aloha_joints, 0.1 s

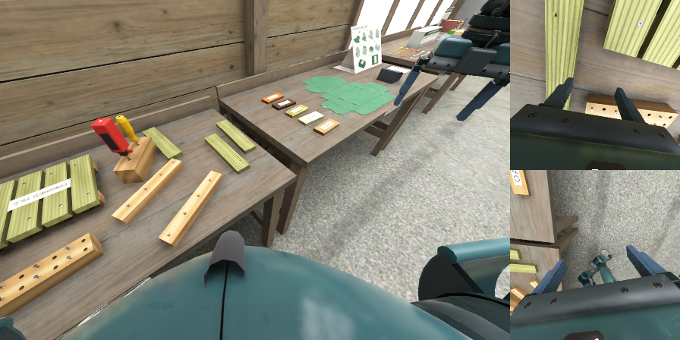R joints 122 71 -99 89 -79 112 -121, 421 -444 316, 1 1 -100, -64 -77 -1, 110. L joints 110 107 -114 88 85 -85 15, 263 637 79, 0 -1 -100, 53 -85 0, 76. Torso joints 332. Base. Camera 108 -10 499, 67 -8 -73, -12 -99 0
[1.926, 1.867, -1.994, 1.539, 1.478, -1.491, 0.260, 0.69, 2.138, 1.245, -1.724, 1.554, -1.385, 1.947, -2.119, 1.00, 0.332, 0.000, 0.000, 0.000]

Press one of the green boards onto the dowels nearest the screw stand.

[1.938, 1.886, -1.979, 1.410, 1.466, -1.498, 0.109, 0.69, 2.136, 1.246, -1.725, 1.556, -1.386, 1.944, -2.119, 1.00, 0.334, 0.000, 0.000, 0.000]
